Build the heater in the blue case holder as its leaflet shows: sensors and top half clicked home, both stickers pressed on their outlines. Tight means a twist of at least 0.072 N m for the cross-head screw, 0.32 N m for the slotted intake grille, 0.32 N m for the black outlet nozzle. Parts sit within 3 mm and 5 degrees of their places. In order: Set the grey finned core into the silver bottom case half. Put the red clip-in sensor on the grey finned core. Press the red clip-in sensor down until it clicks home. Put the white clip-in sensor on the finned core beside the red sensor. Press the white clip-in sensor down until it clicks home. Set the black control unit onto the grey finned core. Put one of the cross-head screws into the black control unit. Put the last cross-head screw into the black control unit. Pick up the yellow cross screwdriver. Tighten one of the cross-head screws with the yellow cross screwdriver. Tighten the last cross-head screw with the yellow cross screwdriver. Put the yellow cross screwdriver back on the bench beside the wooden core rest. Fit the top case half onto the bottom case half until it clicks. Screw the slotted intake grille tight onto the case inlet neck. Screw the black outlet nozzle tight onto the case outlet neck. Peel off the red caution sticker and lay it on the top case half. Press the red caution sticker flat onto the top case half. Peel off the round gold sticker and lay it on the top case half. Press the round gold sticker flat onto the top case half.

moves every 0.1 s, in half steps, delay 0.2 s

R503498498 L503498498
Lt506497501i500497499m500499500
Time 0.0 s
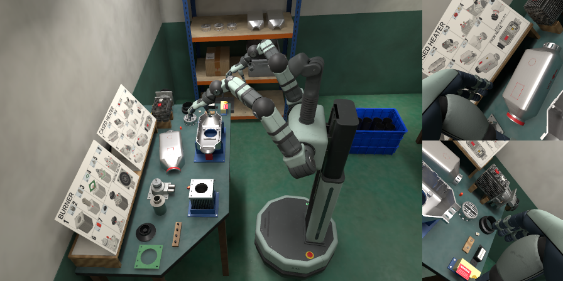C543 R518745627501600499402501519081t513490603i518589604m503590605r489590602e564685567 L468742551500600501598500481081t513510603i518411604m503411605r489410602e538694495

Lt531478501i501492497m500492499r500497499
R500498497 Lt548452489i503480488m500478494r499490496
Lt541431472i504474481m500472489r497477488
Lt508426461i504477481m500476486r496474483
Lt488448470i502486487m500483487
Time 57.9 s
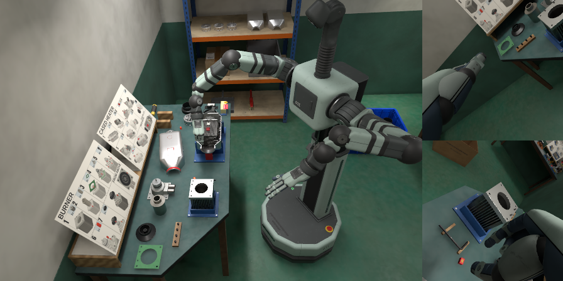C543 R467774532500600500492500400016t512519604i513559605m505537563r491534555e511678564 L552729418500600501598500520025t546413563i522379581m504371585r485378582e641683418

R477558475498564501500
R476558473498564501500
R476558473498564501500t500501500
R476558473500564500500i500499500
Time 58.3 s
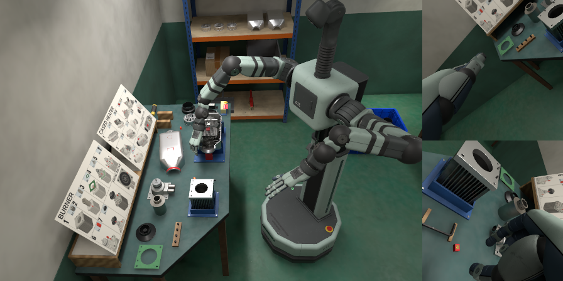C543 R462787527500600500447500415017t513519604i513560605m505537563r491534555e511683558 L552729418500600501598500520025t546413563i522379581m504371585r485378582e642683418

R476560473500562500500
R477562475498562501500
R483562478498552501500
R488560484498536501500
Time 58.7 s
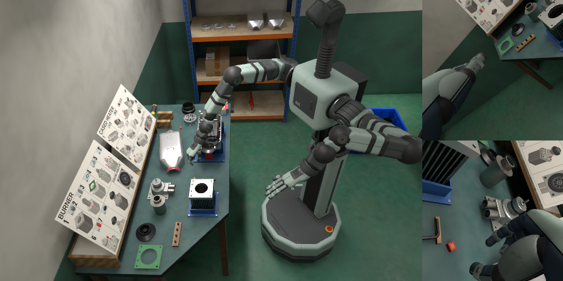C543 R457800521501600500414501448015t513520604i513559605m505537563r491534555e512694550 L552729418500600501598500520025t546413563i522379581m504371585r485378582e642683418

R492544493501522502500
hold
R501502502
R502498503498500501500
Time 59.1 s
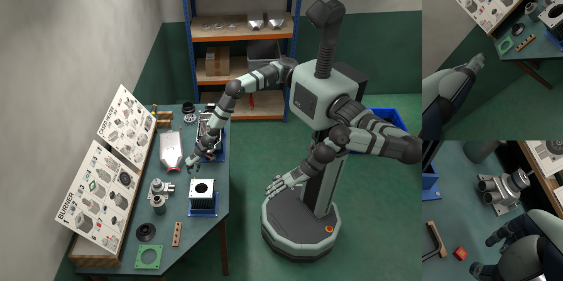C543 R454811517500600500405500470015t513520604i513559605m505537563r491534555e513705546 L552729418500600501598500520025t546413563i522379581m504371585r485378582e642683418

hold
hold
R500506500
R501520494
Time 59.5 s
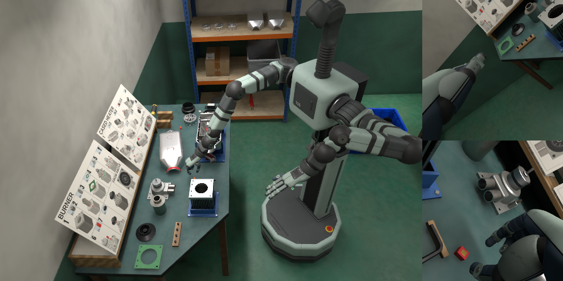C543 R454811518500600500404500470015t513520604i513559605m505537563r491534555e513705546 L552729418500600501598500520025t546413563i522379581m504371585r485378582e642683418

R504530492
R504534492499498498500
R502528496
R500520500
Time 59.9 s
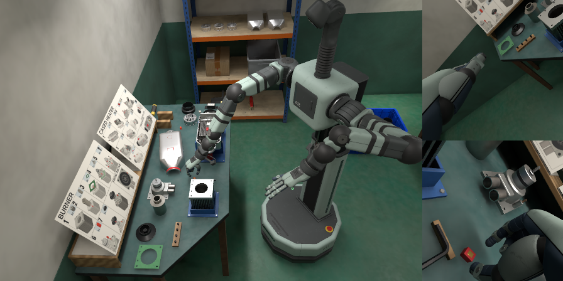C543 R454816516500600500405500470015t513520604i513559605m505537563r491534555e514712546 L552729418500600501598500520025t546413563i522379581m504371585r485378582e642683418

R501512502
hold
hold
hold
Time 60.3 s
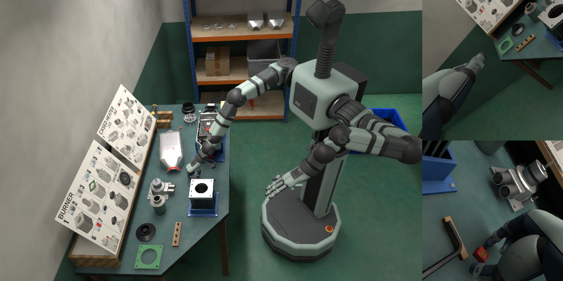C543 R454820515501600500405500470015t513520604i513559605m505537563r491534555e514715546 L552729418500600501598500520025t546413563i522379581m504371585r485378582e642683418

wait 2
R498498504
hold
R501500504
hold
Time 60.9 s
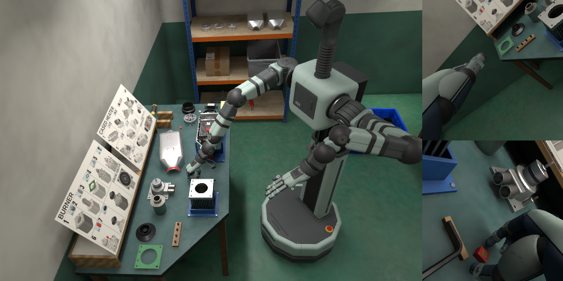C543 R454820515500600500405500470015t513520604i513559605m505537563r491534555e514716546 L552729418500600501598500520025t546413563i522379581m504371585r485378582e642683418

hold
Rt500501500i500498500
Rt500504500i500495500
hold
Ri500495500
Rt500503501i500495500
Ri500494500
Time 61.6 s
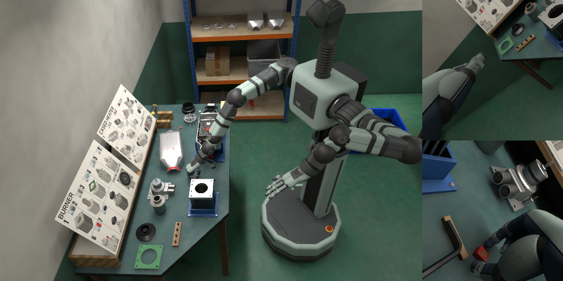C543 R454820515500600500405500470010t513523604i513555605m505537563r491534555e514716546 L552729418500600501598500520025t546413563i522379581m504371585r485378582e642683418

Rt500504500i501494500
Rt500506500i501494500
Rt500506500i501494500
Rt500502499i500497499
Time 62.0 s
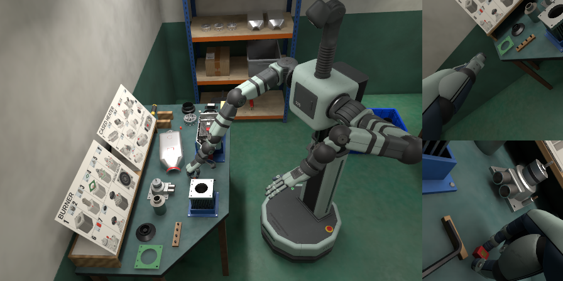C543 R454820515500600500405500470005t513526605i513549606m505537563r491534555e514716546 L552729418500600501598500520025t546413563i522379581m504371585r485378582e641683418

Rt500505498i501494497m500500498r500500499
Rt500506498m500500497r500500497
Rt500508498i501492498
Rm500500497r500500498
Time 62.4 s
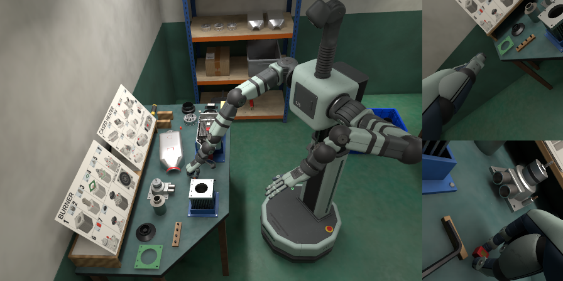C543 R454820515500600500405500470003t513527605i514547605m505537562r491534555e514716546 L552729418500600501598500520025t546413563i522379581m504371585r485378582e641683418

Rr500501498
hold
Rt501508498m500500498r500501498
R501494504
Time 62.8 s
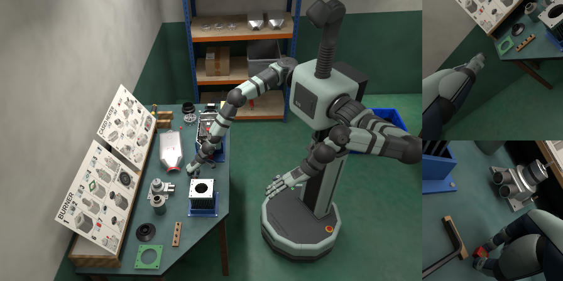C543 R454820515500600500405500470002t512527605i513547606m506537558r491535551e514716546 L552729418500600501598500520025t546413563i522379581m504371585r485378582e641683418

R503468508500502500500
R506436513498504501500
R511412527500508503500
R518402539501512502500
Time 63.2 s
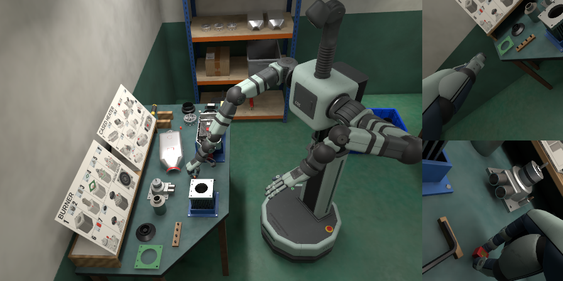C543 R455814517500600499404500471003t512527605i513547606m506537557r491535550e513708546 L552729418500600501598499520025t546413563i522379581m504371585r485378582e641683418

R520400548500516500500
R521402552498516501500
R522404554498516501500
R525408557498516501500
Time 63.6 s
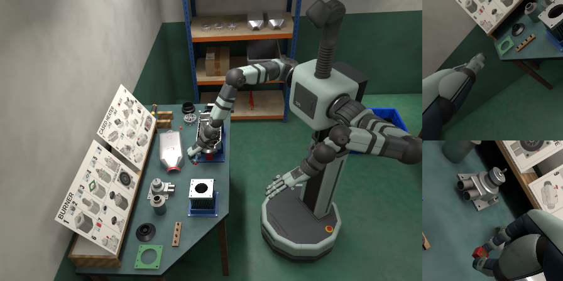C543 R458793526498600499402498481002t512527605i513547606m506537557r491535550e514684550 L552729418500600501598500520025t546413563i522379581m504371585r485378582e642683418

R528416567500516500500
R531428578501518502500
R536444587501518502500
R539458594498516501500
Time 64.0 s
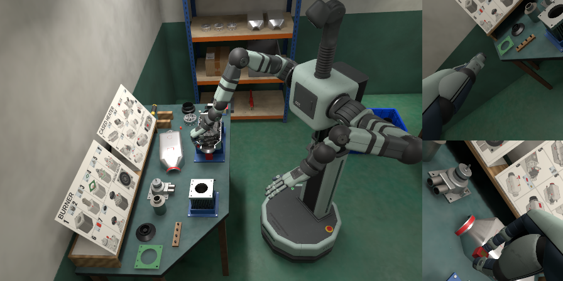C543 R464775540497600499400497494002t512527605i513547606m506537557r491535550e520665557 L552729418500600501598499520025t546413563i522379581m504371585r485378582e641683418

R539468594498516501500
R535480590500514500500
R527500566500510500500
R517514540500506500500
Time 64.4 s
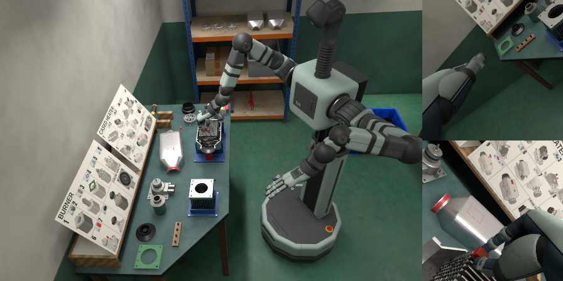C543 R472767559496600499400496505002t512527605i513547606m506537557r491535550e524655568 L552729418500600501598500520025t546413563i522379581m504371585r485378582e641683418

R508512519500504500500
hold
R501500502
hold
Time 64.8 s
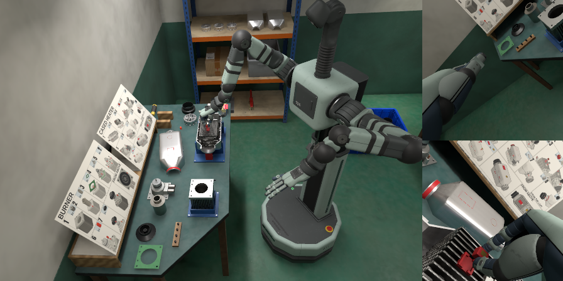C543 R474769564496600499400496509002t512527605i513547606m506537557r491535550e523656570 L552729418500600501598499520025t546413563i522379581m504371585r485378582e641683418

R502500503
R505506503501500502500
R505514503501500504500
R507516502501500504500
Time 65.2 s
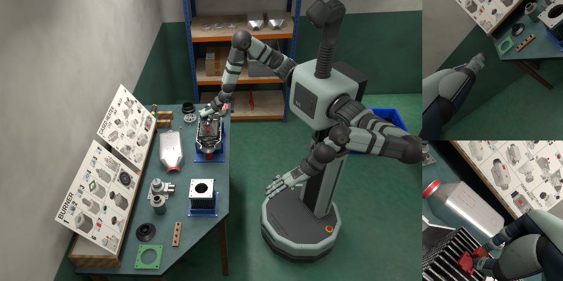C543 R475770564495600499400495509002t512527605i513547606m506537557r491535550e522656570 L552729418500600501598500520025t546413563i522379581m504371585r485378582e641683418

R508514504
R505508503
hold
hold
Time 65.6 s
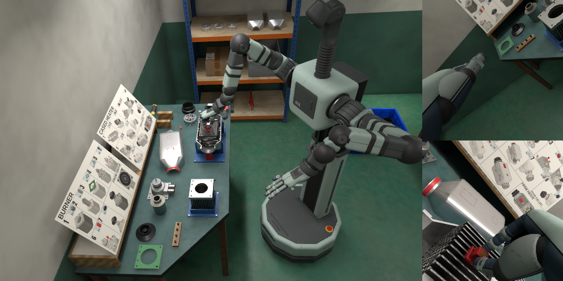C543 R476773564493600500401493509002t512527605i513547606m506537557r491535550e521659568 L552729418500600501598499520025t546413563i522379581m504371585r485378582e641683418

hold
R500502503500502503500t502508498i501493498e500506487
R500504503e499508486
R501506502
R501504502
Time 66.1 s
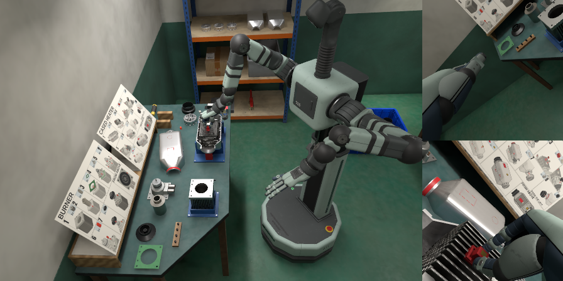C543 R476773565492600500401492509002t513527605i513547606m506537557r491535550e521660566 L552729418500600501598500520025t546413563i522379581m504371585r485378582e641684418

R500504503
hold
hold
R501502502500498500500
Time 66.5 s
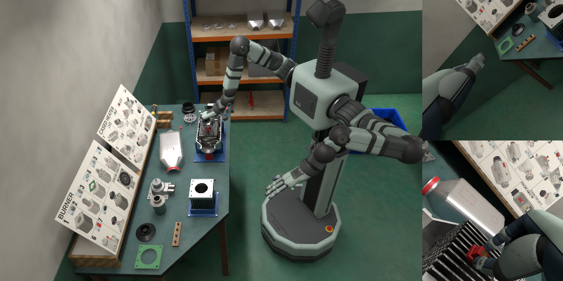C543 R476774565492600500401492510002t513527605i513547606m506537557r491535550e520660566 L552729418500600501598500520025t546413563i522379581m504371585r485378582e641683418

R501500502500496500500
R501500502500496500500
R501502502500496500500
R503504500
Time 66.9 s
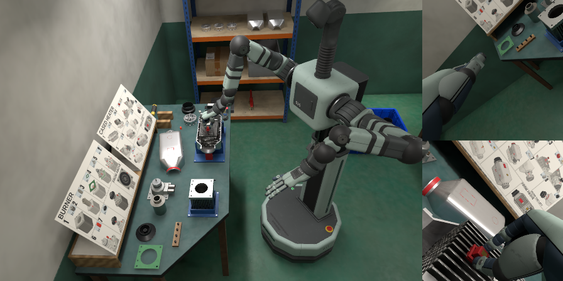C543 R476774565492600500401492508002t513527605i513547606m506537557r491535550e520660567 L552729418500600501598500520025t546413563i522379581m504371585r485378582e641683418

hold
R501504502
hold
hold
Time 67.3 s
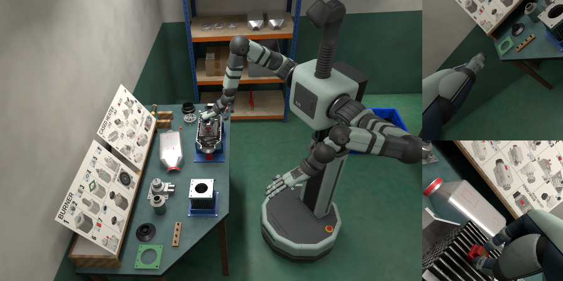C543 R476774564492600500401492506002t513527605i513547606m506537557r491535550e520660567 L552729418500600501598500520025t546413563i522379581m504371585r485378582e641683418

R500500503
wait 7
Rt500507498
Rt500503499i500496499
Rt501500500i500501500
Rt500499500
Ri500501500
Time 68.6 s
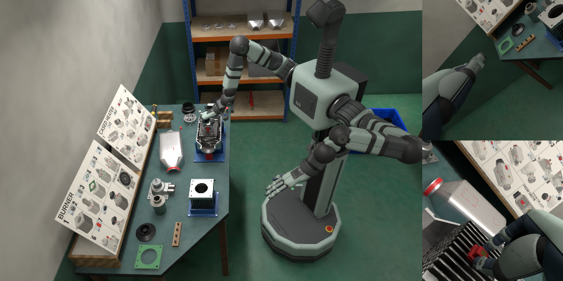C543 R476774564492600500401492506003t513526605i513548606m506537557r491535550e520660567 L552729418500600501598500520025t546413563i522379581m504371585r485378582e641683418

Rt500499500i500501500
Rt500498500i500502500
Rt500495500i499505500m500500501r500500501
Rt499491499i499509499m500499503r500499503
Ri499507499r500499504
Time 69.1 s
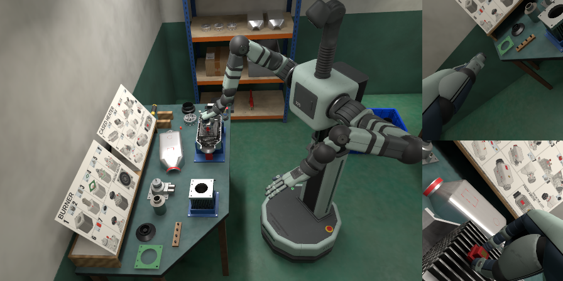C543 R475774564492600500401492506007t513524605i513551606m506537557r491535550e520660567 L552729418500600501598500520025t546413563i522379581m504371585r485378582e641683418

Rt499493499i500504499m500499503
Rt500496500i500501500m500500502r500500502
Rm500500502r500500502
Rt500500501
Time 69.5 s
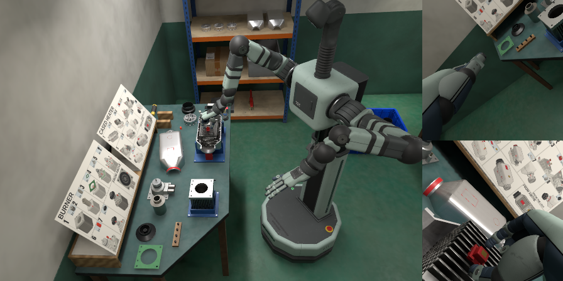C543 R475774564492600500401492506018t512516604i513557606m506536561r491534555e520660567 L552729418500600501598500520025t546413563i522379581m504371585r485378582e641683418

Ri500499500m500501501
Rt500501501
Rt500502500
hold
Rt500502500
R501498502t500502500
R502494503
R502486503t500502500
R501478502t500502500
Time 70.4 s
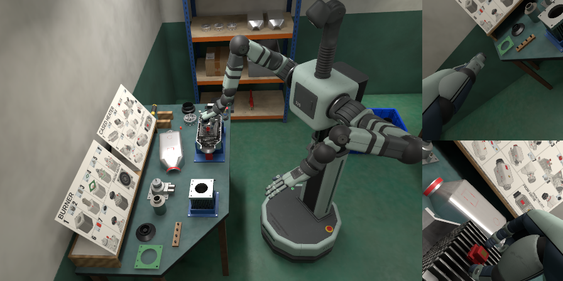C543 R476774564492600500401492506016t513518605i513557606m506537562r491534556e520660567 L552729418500600501598500520025t546413563i522379581m504371585r485378582e641683418

R513480500t500502500
R528490500t500502500
R530500499t500502500
R516504500
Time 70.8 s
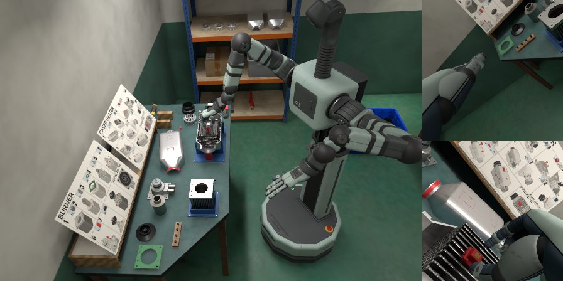C543 R478770564492600500401492506014t513520605i513557606m506537562r491534556e523657567 L552729418500600501598500520025t546413563i522379581m504371585r485378582e641683418

R504506502
R500508503
R501510504
R501512504
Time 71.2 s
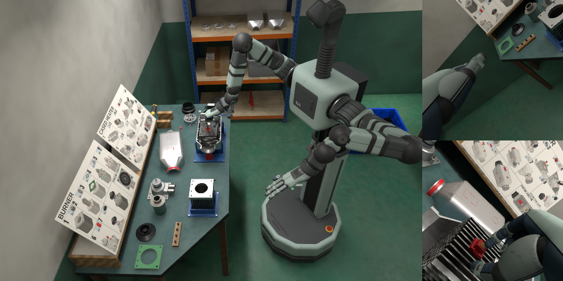C543 R480771564492600500401492506012t513522605i513557606m506537562r491534556e523657566 L552729418500600501598500520025t546413563i522379581m504371585r485378582e641683418

R502514503
R502516503
R502520503
R501524504
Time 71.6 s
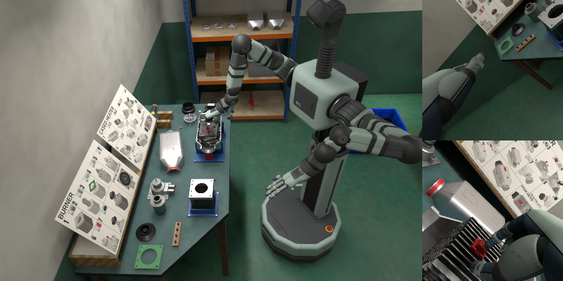C543 R480772564490600500401490506012t513522605i512557605m506537562r491534556e522659565 L553729418500600501598500520025t546413563i522379581m504371585r485378582e641683418

R504524505
hold
Ri500502501
hold
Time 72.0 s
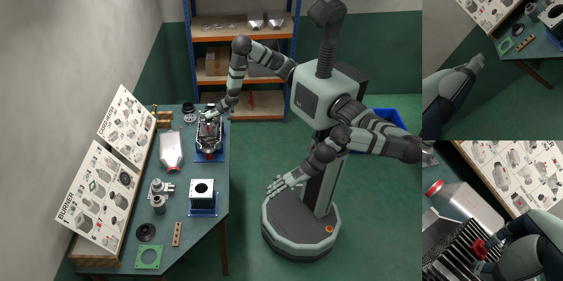C543 R480773564489599500401489506011t513522605i513555605m506537562r491534556e521660565 L553729418500600501598500520025t546413563i522379581m504371585r485378582e641683418

Ri500502501
R501510504
R497492505i500503502
R489468506i500503501
R485442504i500501500
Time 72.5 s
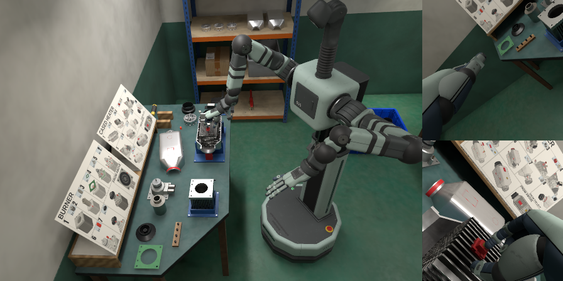C543 R480772564491600500401491506012t513522605i513557606m506537562r491534556e522658566 L552729418500600501598499520025t546413563i522379581m504371585r485378582e641683418

R490436503i500499499
R492444503
R492462503i500499500
hold
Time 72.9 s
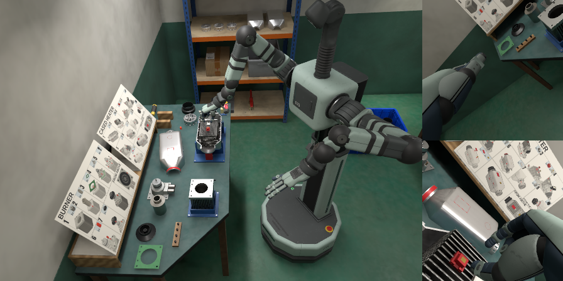C543 R477760564492600500401492506012t513522605i513557605m506537562r491534556e529649570 L552729418500600501598500520025t546413563i522379581m504371585r485378582e641684418

R497498502
hold
hold
R500504523502498499500t500498500i500502500
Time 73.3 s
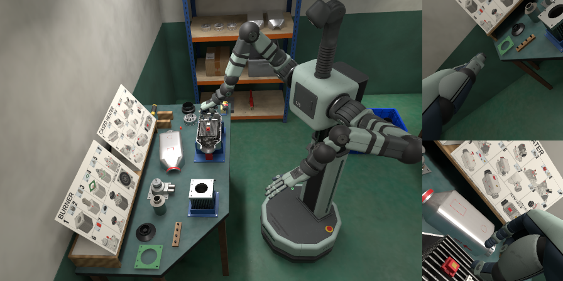C543 R476758564492600500401492506012t513522605i513557606m506537562r491534556e531648571 L552729418500600501598499520025t546413563i522379581m504371585r485378582e641683418

R493510556506494501500
R484518586508490501500
R480524607510488500500
R481526617512488498500
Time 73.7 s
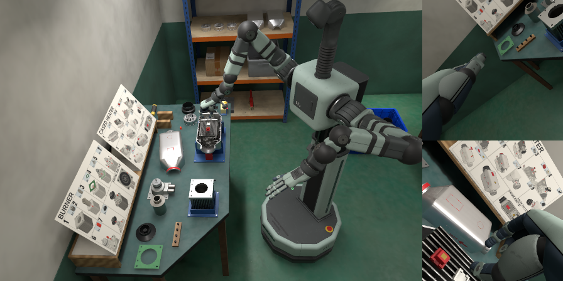C543 R474760574492600503400492502015t513520605i513558606m506537562r491534556e528649580 L552729418500600501598500520025t546413563i522379581m504371585r485378582e641683418

R481524617513488500500
R482524616514488502500
R482524616514486502500
R483524613514486499500
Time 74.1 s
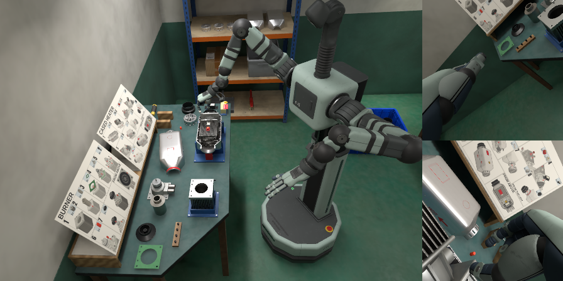C543 R469766599491599512401492492015t513520605i513559606m506537562r491534556e525655598 L552729419500600501598500520025t546413563i522379581m504371585r485378582e641683418

R481524615514488499500
R481526615513488500500
R483530613513488500500
R483538608513488500500
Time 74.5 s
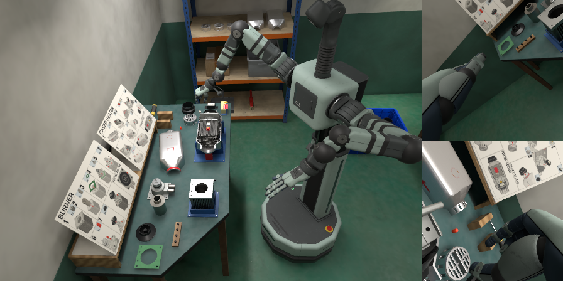C543 R465771624491597520402494482015t513520605i513559606m506537562r491534556e523663611 L552729418500600501598500520025t546413563i522379581m504371585r485378582e641683418

R486552598513486500500
R487570587514486502500
R488586576514488502500e494600551
R491592563513488500500
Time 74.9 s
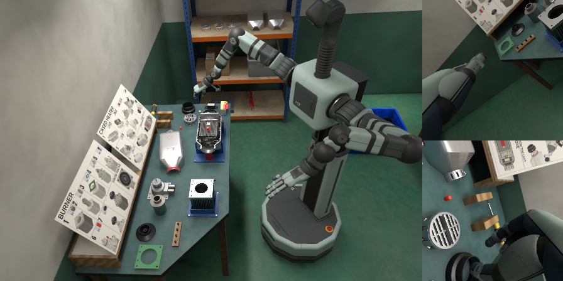C543 R461783646488595529404497471015t513520605i513559606m506537562r491534556e520679622 L552729419500600501598500520025t546413563i522379581m504371585r485378582e641683418

R494590553511488501500
R494584543510492503500
R496574531508494501500e508592514 Le497498500
R499560521506496501500
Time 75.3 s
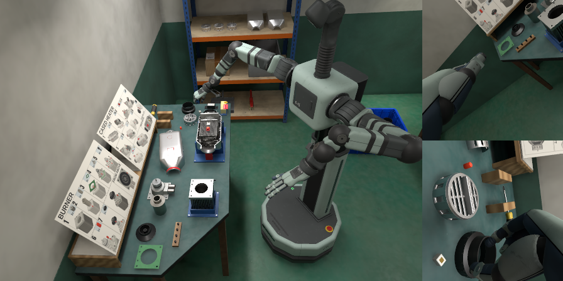C543 R459803658486592535407500463015t513520605i513559606m506537562r491534556e521702629 L552729419500600501598500520025t546413563i522379581m504371585r485378582e641684418

R503532510
R503510500
hold
hold
